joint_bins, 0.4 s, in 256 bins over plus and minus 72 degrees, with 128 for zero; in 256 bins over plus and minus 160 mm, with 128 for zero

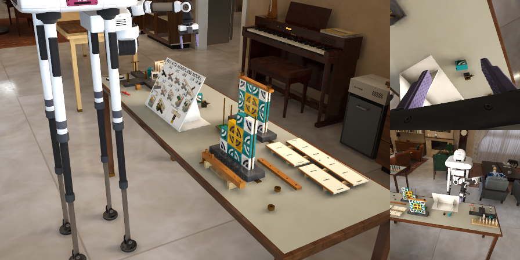R joints -76 108 79 111 69 88 -112, 676 116 310, 6 -6 -100, 96 -26 7, 81. Torso joints 682. Base. Camera -472 -1990 883, 45 79 -43, 87 -49 2

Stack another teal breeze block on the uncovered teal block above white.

118 125 131 128 131 125 127 188 128 128 128 128
